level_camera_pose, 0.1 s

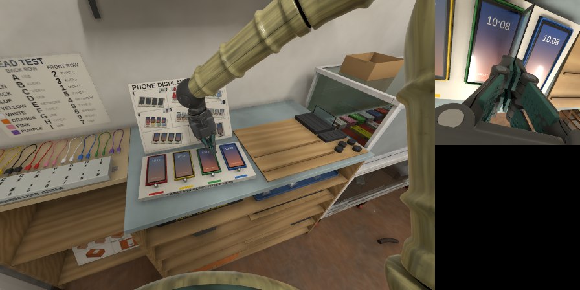R -22 443 507, 24 97 6, 94 -25 24, 0. Base. Camera 1391, 0 65 76, 100 0 0
R494611377524597506594475524000 B500500500

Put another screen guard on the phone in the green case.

R494612377
